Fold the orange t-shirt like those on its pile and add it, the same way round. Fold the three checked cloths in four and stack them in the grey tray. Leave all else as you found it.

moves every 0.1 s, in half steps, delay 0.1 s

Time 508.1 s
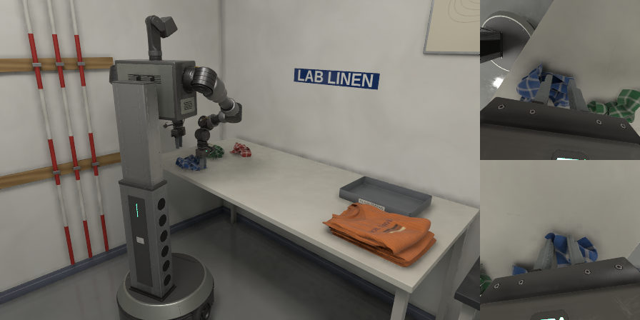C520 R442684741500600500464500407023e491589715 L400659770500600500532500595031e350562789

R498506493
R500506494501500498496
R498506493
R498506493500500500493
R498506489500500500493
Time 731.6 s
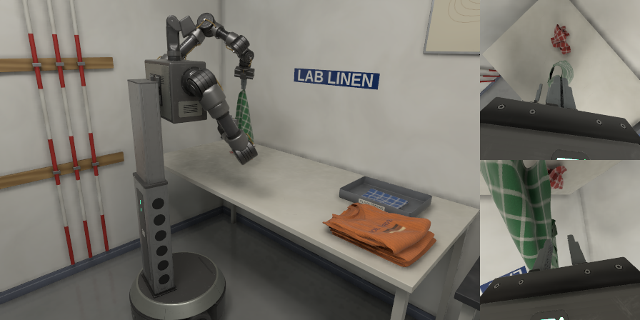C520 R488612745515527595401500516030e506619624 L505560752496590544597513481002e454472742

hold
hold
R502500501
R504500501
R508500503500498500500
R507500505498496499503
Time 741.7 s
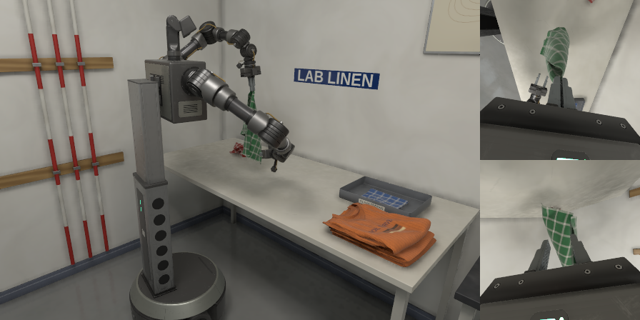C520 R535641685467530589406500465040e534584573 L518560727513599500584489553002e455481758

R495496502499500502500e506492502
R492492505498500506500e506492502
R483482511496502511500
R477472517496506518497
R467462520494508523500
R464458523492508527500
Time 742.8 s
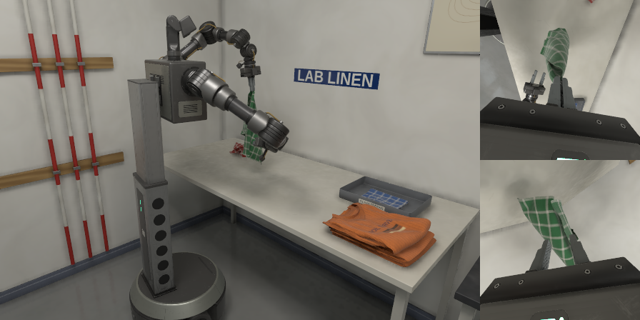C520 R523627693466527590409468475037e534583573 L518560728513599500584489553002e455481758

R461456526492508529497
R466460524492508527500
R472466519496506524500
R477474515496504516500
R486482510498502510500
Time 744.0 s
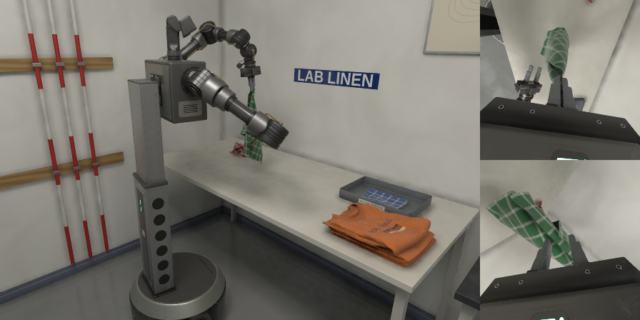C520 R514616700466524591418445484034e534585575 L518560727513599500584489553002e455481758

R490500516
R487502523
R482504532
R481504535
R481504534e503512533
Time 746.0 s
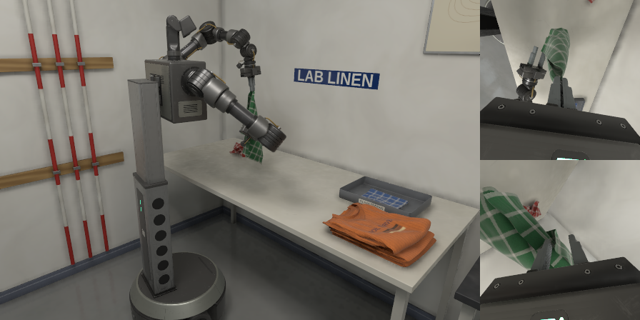C520 R506620719466524591418445484034e534593593 L518560728513599500584489553002e455481758

hold
hold
hold
hold
hold
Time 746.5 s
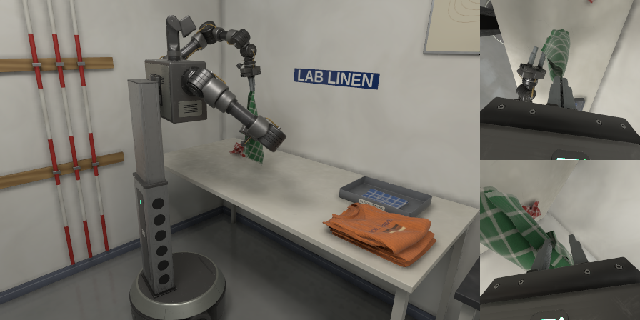C520 R506620719466524591418445484034e534593593 L518560728513599500584489553002e455481758

hold
R499500502500502500500
R499500502500506500500
R499498504499508502500
R499498504499512502500
R498498506500514500500
R496502505500516500500
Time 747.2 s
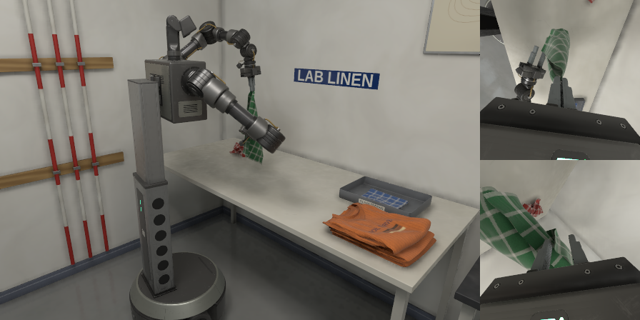C520 R506620719472524593418444490034e533596592 L518560728513599500584489553002e455481758

R499500504500516500500
R499500504500514500500
R501498503500510500500
R499500504500506500492
R501502503500504500500
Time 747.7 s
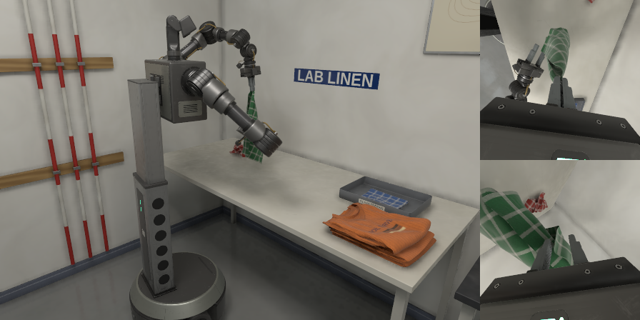C520 R505620720481524595417444498034e530598592 L518560727513599500584489553002e455481758

R501504504501502498485
R505504504
R506504502500500500493
R506504500
R506504500500500500488
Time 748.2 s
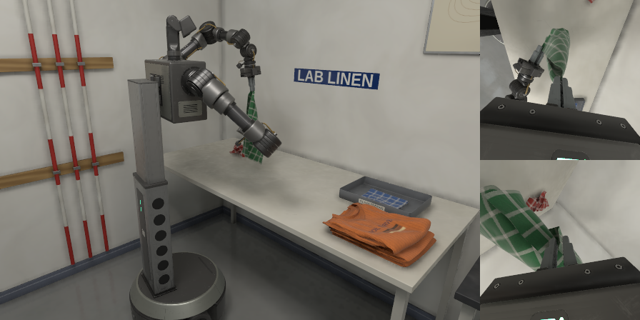C520 R506621721482524595417444499012e530599592 L518560728513599500584489553002e455481758

hold
R504502501
hold
R500500500
hold
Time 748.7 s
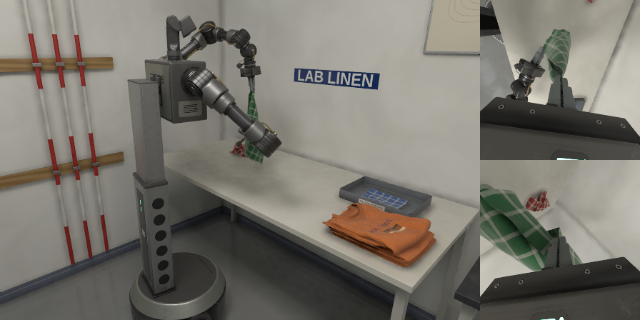C520 R507621721482524595417445499002e530599592 L518560728513599500584489553002e455481758

hold
hold
hold
hold
hold
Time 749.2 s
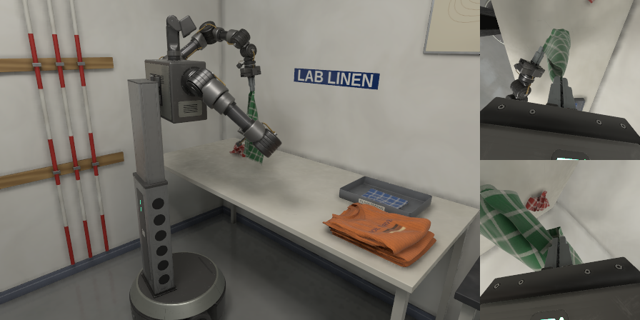C520 R507621721482524595417445499002e530599592 L518560728513599500584489553002e455481758

hold
hold
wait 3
R501500498498500499500 L499500504500496500500
R504500495495498496500 L497500508498492499500
R507498488493496491500 L497504514498486499500
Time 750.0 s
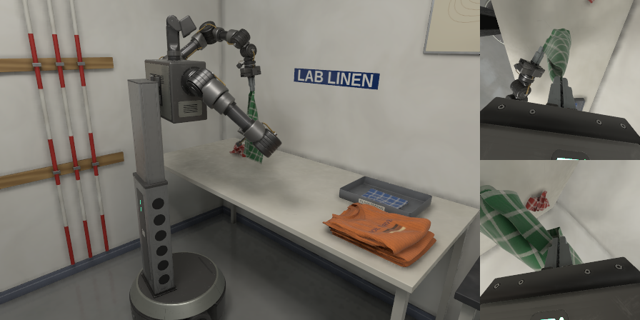C520 R507621721482524595417445499002e530599592 L518560728513599500584489554002e455481758

R510498484488494485500 L497506520497482501500
R512496479483492481500 L496508528497476501500
R513494477480490478500 L494508534497470501500
R509490476479488477500 L491510537497468501500
R506488479479488477500 L487510536497468501500
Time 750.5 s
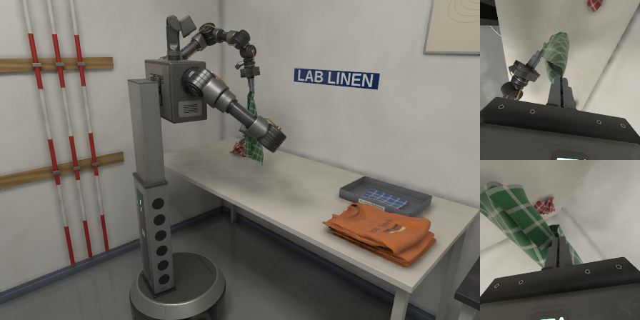C520 R509620717481536591411454500002e535592591 L517561733512599500574491567002e454483762

R503486480479488477500 L485512535498468499500e484500522
R502486484479490477500e536442524 L484510537498468499500e479492518
R499484485478490479500 L482512536497468501500e480494520
R495482485478490479500 L479510535496468501500
R491480488475490482500 L476514536496468501500
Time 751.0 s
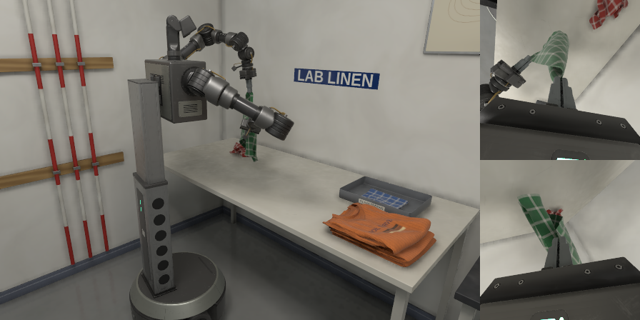C520 R510617712482555582404471498002e543580596 L514564741512599501554493584002e451484768

R491476490473492481500 L475514538496468501500
R488472491472492483500 L472514541496468501500
R487470489472492483500 L472514541496468501500
R483466489471492485500 L470514540497468501500
R481462489471494485500 L468516540497470501500
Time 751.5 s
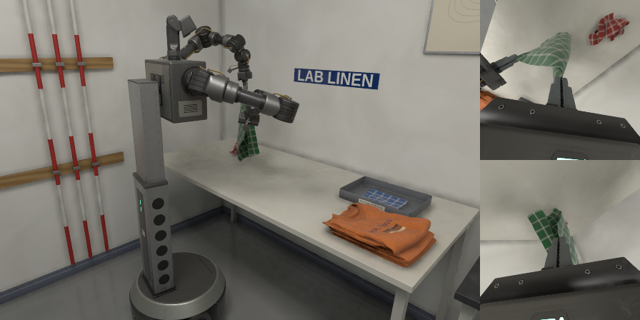C520 R508612709485572567401484496002e551564610 L509567751511599501530496595002e446487777

R481460489471494485500 L468514540497468501500
R479458488472494483500 L467514539496468501500e469510533
R478456490471494485500e488382591 L468512535495470502500e470508529
R476454489471496487500e479368586 L467512531495472502500e471510528
R474452490469500491500e469362580 L466512528495472502500e471512528
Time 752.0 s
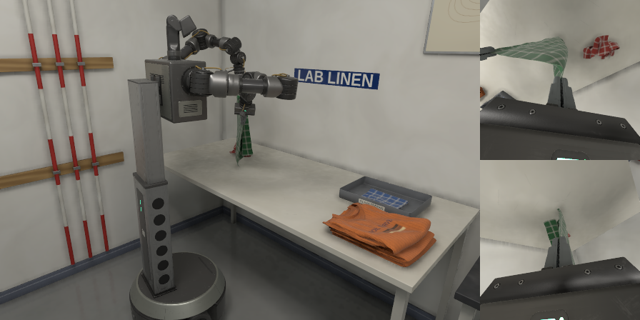C520 R504602707492587549400495493002e552541630 L502571760510599500505499600002e439490785

R469450491469502491500e455364575 L465512526495474502500e471512526
R466446494471502492500e442362570 L465512521494474504500e469502521
R463442495471502492500e434370565 L463512520494474504500e469494516
R460440498471502492500e426376558 L460510517494476504500e467494515
R458440498470502493500e421392552 L459508513495476502500
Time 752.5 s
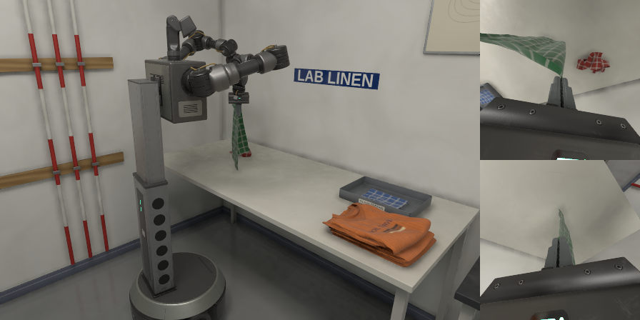C520 R497590705499596527400501495002e542509648 L494574766507600498483503599002e433491790

R460444500475500493500 L462508510495478502500
R466450500479500494500 L469506508497480503500
R474462501484500496500e452456525 L478506507497486503500
R485474501488502498500e463464514 L487504502499490504500
Re476476506 L494502500
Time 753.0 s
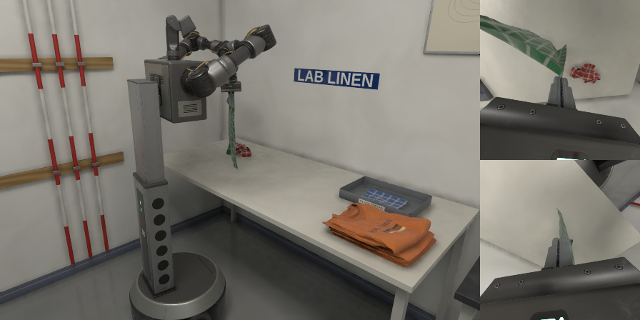C520 R488577705504600507400505495002e525488658 L485576769506600495466507594002e425492795

R498496499498500499500
hold
R501500498
hold
hold
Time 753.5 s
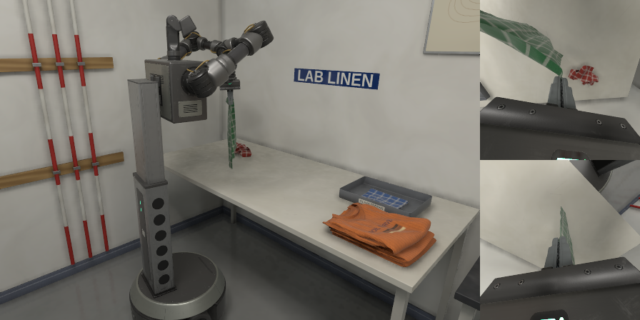C520 R487576705505600505400505496002e523487658 L485576769505600495465506593002e425492795

hold
hold
hold
hold
hold
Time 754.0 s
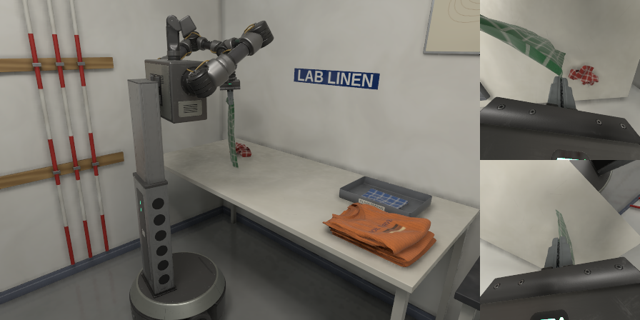C520 R487576705505600505400505495002e523487658 L485576769505600495465506593002e425492795

hold
hold
hold
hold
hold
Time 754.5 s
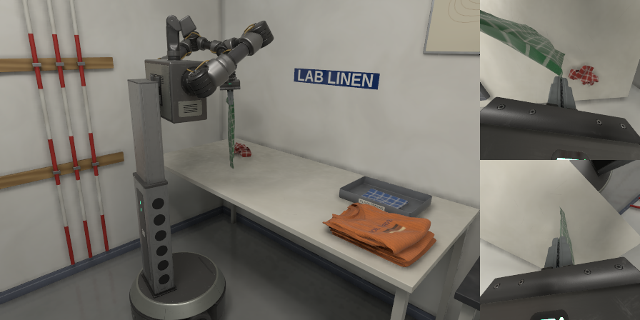C520 R487576705505600505400505496002e523487658 L485576769505600495465506593002e425492795

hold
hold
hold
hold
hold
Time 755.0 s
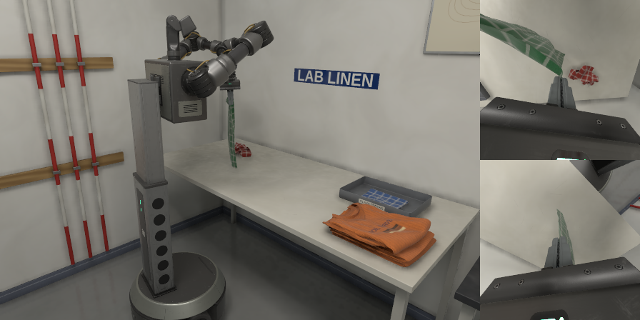C520 R487576705505600505400505496002e523487658 L485576769505600495465506593002e425492795

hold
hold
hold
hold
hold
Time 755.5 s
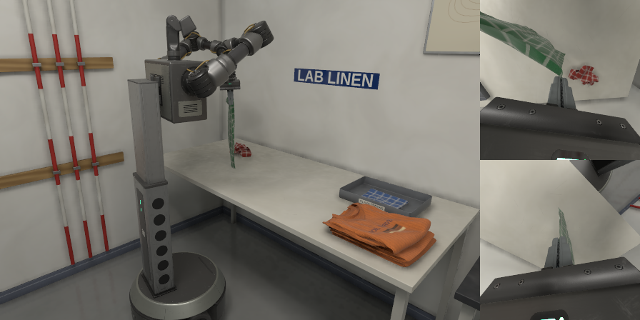C520 R487576705505600505400505496002e523487658 L485576769505600495465506593002e425492795

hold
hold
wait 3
R503506499 L504506501
R506514500 L508514501
R515528499 L515528501498496499500
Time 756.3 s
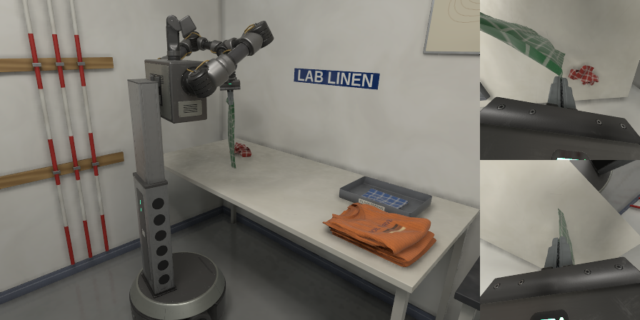C520 R488577705505600505400505495002e524487658 L485577769505600495465506593002e426493795

R525538501 L525538503
R536546500 L535546504500494500500
R546548502 L545548504500492500500
R554546503 L554546503500490500500
R559542500 L559540502500490500500
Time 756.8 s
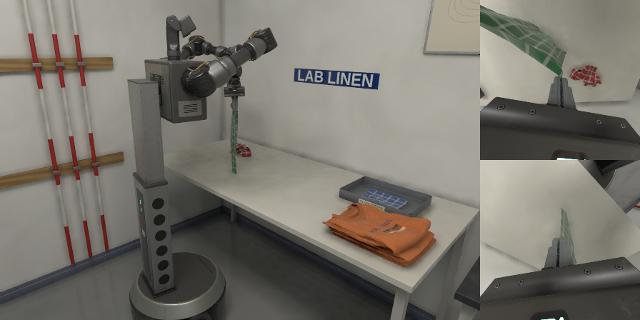C520 R495586705505600505400505495002e528494658 L492586769505600495461507592002e432499795

R561540501 L561540503501490498500
R559540500 L560540505501490498500e551526478
R557544502501500498500 L557544506501490498500
R554546503 L556546505501490498500
R552548502 L552550504499490497500
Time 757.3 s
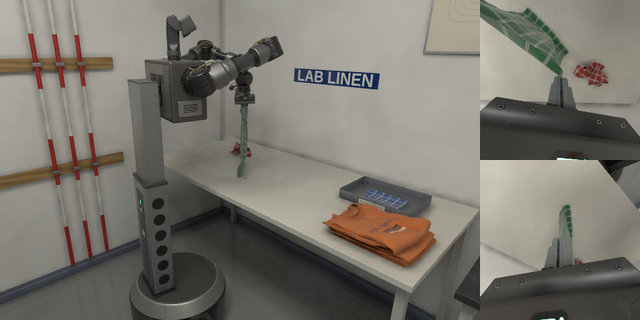C520 R509597706505600505400505495002e535503655 L506596770505600495454507588002e445506790

R552548502501500498500 L552550504499490497500
R553550500501500496500e515532493 L552550504499492497500
R551550501 L552550504501492498500
R551550501501500496500 L550550503501492498500e541554477
R551550501499500496500 L550550503499490496500
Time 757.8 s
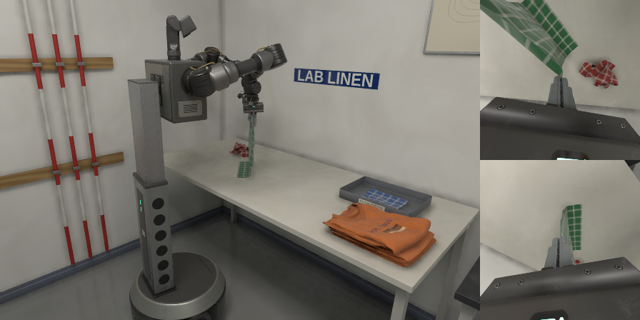C520 R521608706506600506400506495002e540511653 L519608771507600495448508585002e455516785

R552552502500500494500 L552552504499490496500
R550552503500500494500 L552552504500490494500
R551552501500500494500 L552552504500490494500
R551550501502500494500 L550550503500490494500
R551552500502500494500 L552552504500490494500e535562462
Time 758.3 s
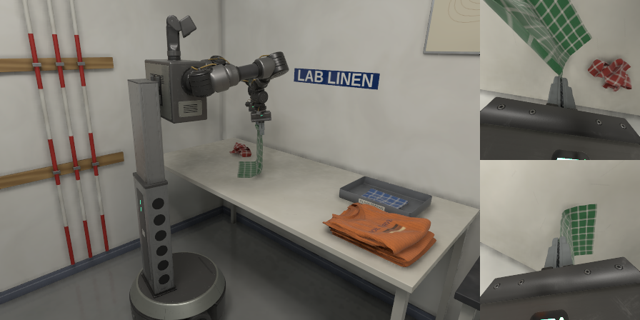C520 R535622706510599505401511495002e543522652 L532622772511599495441511580002e466531776

R551552501502500494500 L551552501500492494500
R551554501500500494500 L551554501500492494500
R547552505500500494500e498534510 L548552503500492494500
R544546503500500494500 L544550503499490496500
R537540503500500494500 L537542503499492496500
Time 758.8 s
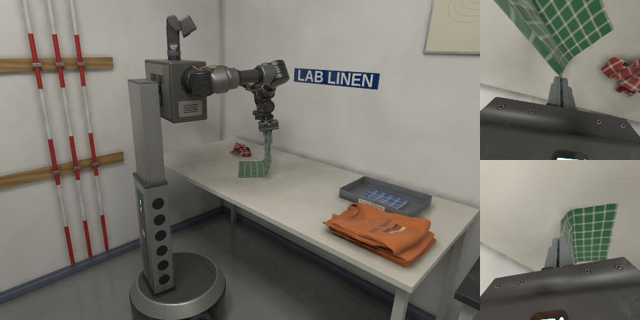C520 R546634707515599506401515495002e544531653 L543634773516599495436514575002e474546762

R527528501 L529530502499494496500
R517520500501500496500 L519518501
L509508499501498498500
R502502501
hold
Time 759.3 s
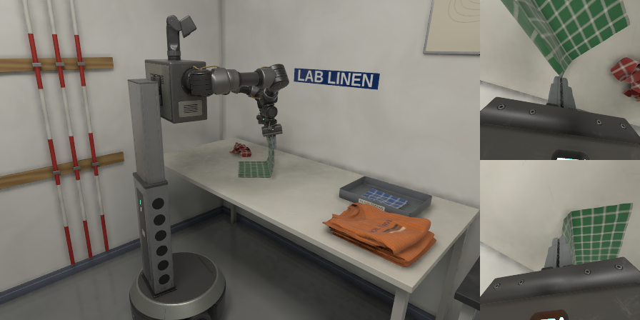C520 R550639707517598506402517495002e544535653 L548639772518598496434515574002e477553753

hold
R500500500
hold
L500500500
hold
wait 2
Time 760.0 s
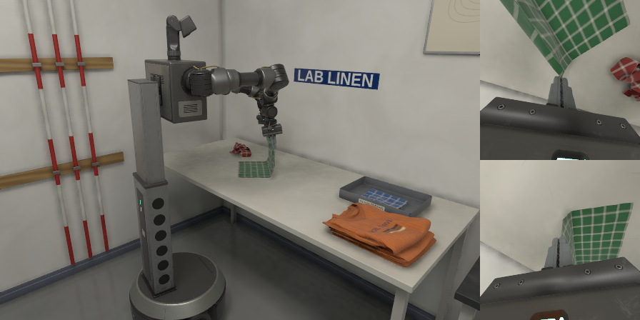C520 R550639707517598506402517495002e544535653 L548639773518598496434515574002e477553753

hold
R496502499 L496504501500498500500
R490506498501500496500 L491508501499496497500
R481516499500502494500 L484518503498492495500
R471524502500502489500 L478522503497490490500
R463532503500502487500 L471530502496486488500
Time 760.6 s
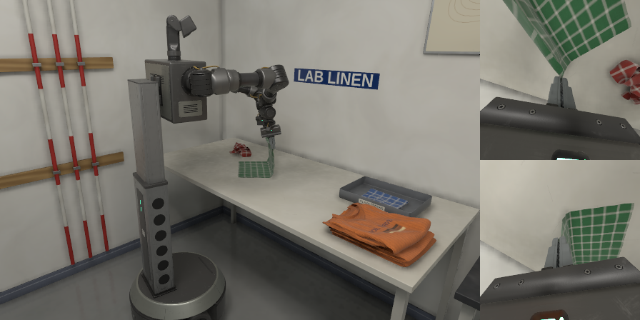C520 R548641707519598506402520496002e543535654 L546641773520598496432517571002e475553757

R457534501501502485500 L468532505497484486500
R455538501501502485500 L464536504495484485500
R458540498501502485500 L464538500495484485500
R460542498501502485500 L464542500493484485500
R460542500501502485500e474552531 L464542500492484486500e435554551
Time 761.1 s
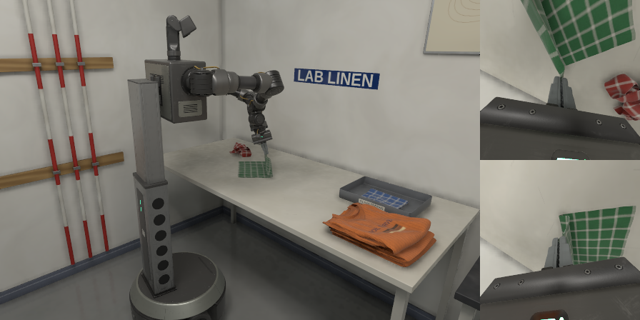C520 R538650707532595506405532498002e538544662 L537650773532595496426528560002e459559781

R460542500499502485500e470556529 L463542501492486486500e433562544
R459542502501500485500e467554533 L461542501494486487500e431564537
R460542500501500485500 L461542503494484487500
R458542499501502485500 L459540502494484487500
R458540498500502487500 L461540501492484486500
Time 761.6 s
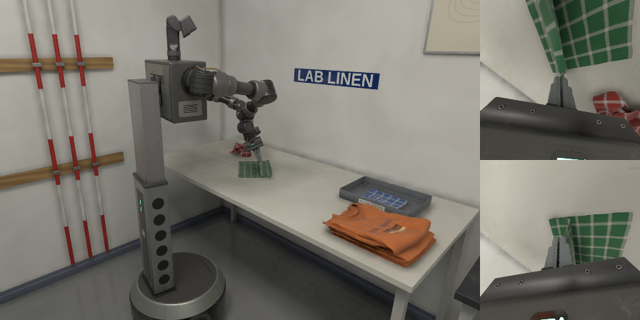C520 R528660707542590506409542499002e530557670 L528660774542591495422539549002e444572790

R456538499500502487500 L460540500492486486500
R458538499500500487500 L457540501491486488500
R456538499500502487500 L457536501491486488500
R456538499500502487500 L455536501491486488500
R454536498500502487500 L458536499491488488500
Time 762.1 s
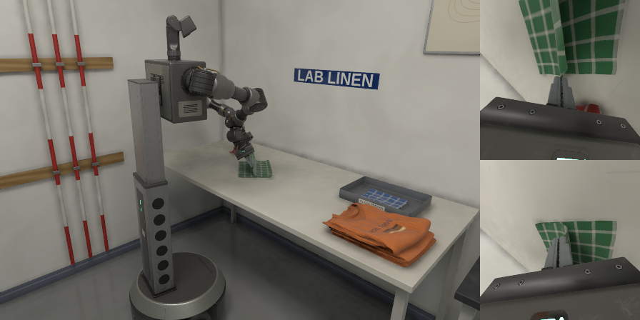C520 R519669707550586506414550500002e521566676 L519668774550586495421548538002e432579794

R458532498500500489500e448556513 L460532498491488488500
R462528499499500491500e455552507 L466526500493490491500
R475522497500502494500 L475518499494492493500
R484514498500502494500 L485512501
R494506500 L492508497499498497500
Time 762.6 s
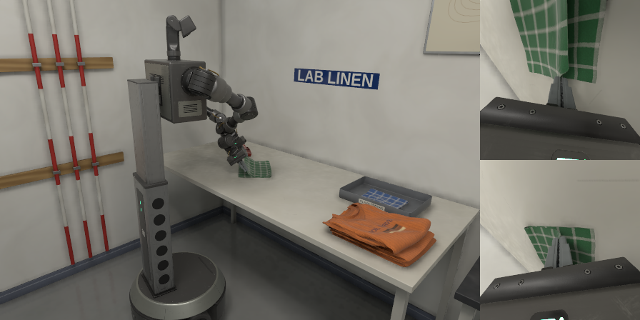C520 R511676707557582505418557501002e509578680 L511675775557582494422556528002e419586796

R496502501
hold
hold
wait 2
R498500499 L497500501500498500500
R494502500499500502500 L494502500
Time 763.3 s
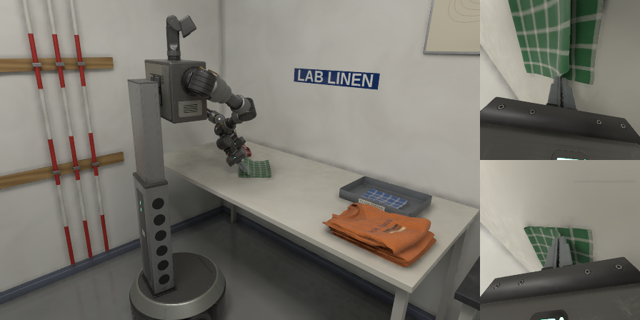C520 R510676707557582505418558501002e508579681 L511675775557582495422556528002e419587795

R487504500 L489504500502496501500
R481508499501500504500 L483508500504494499500
R475510497501500504500 L478512501506490500500
R473512499500500506500 L475514499506488500500e487506500
R470514500500500506500 L477514500506488500500e490506498
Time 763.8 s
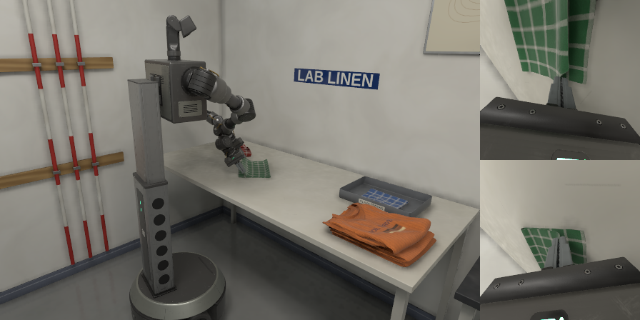C520 R506678707555584505416555501002e506580681 L507678775557582501421555525002e416588795

R472516500502500507500 L478514501506488500500
R475516499502500507500 L479516499506490500500
R479514499500500506500e498516493 L481514499506490500500
R485512499e500518489 L487510500
R492508499e502518488 L492506499503496499500
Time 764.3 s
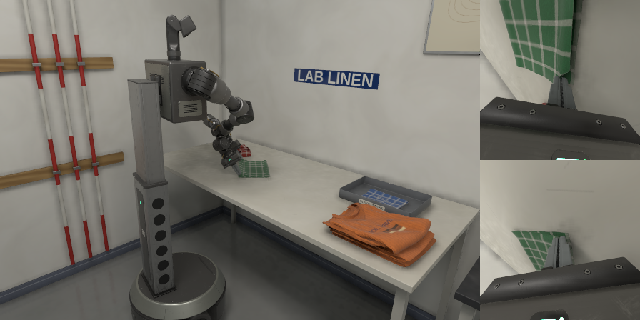C520 R500681707551586505414551501002e505582680 L502681775557582509419554522002e414590795

hold
R498502499 L498502499
hold
hold
hold
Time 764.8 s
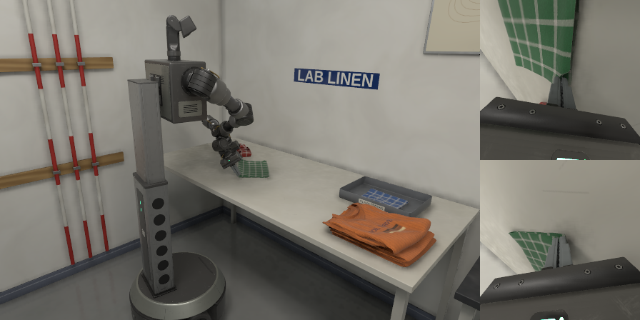C520 R500682707550586505414551501002e505585679 L502681775557581510419555521002e413591795

hold
R499500497 L499500497
R498500495 L499500496
R499500491 L499500491
R500500489499500502512 L502498488500500500512
R505498491 L506498489
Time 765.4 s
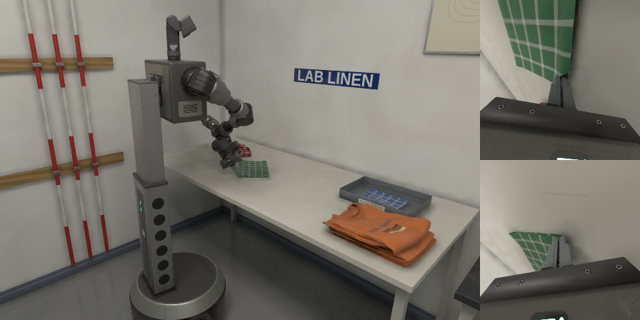C520 R499682706550586505414550501002e505585679 L501681774557581510419554521002e413592794

R510496495502500501524 L512496491500500500520e505506493
R515492501 L514492497e505506493
R512490502500500500505 L511488498500500500503
R504484501 L503482499
R494476500 L492478497
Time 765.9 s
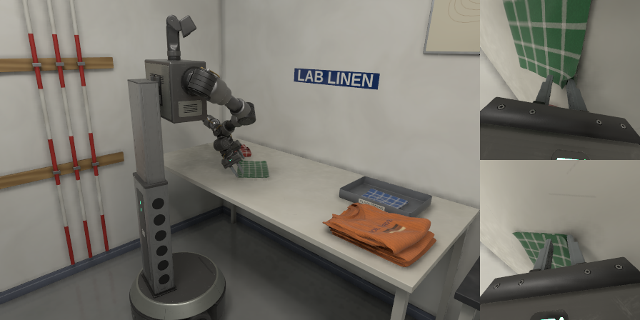C520 R502680706550587505413550501028e508583677 L504679772557581510419554521028e413592794

R484466498e497482514 L482468498
R480462497500498500500e493466525 L476464496
R486466497497488501500e503458522 L477466492503506503500
R497470501494476504500 L484472486504512506500
R512476502488468509500 L490476481506516507500
